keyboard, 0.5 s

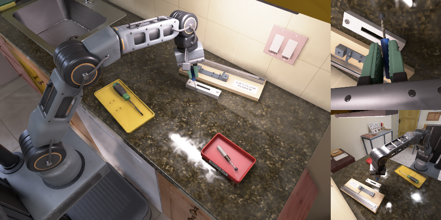R 82 584 599, 21 96 -17, -98 20 -10, 12. Base. Camera 686, -2 80 59, 100 3 0

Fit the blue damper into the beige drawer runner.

> d49 r2 w47 k18 q33 l6 x4
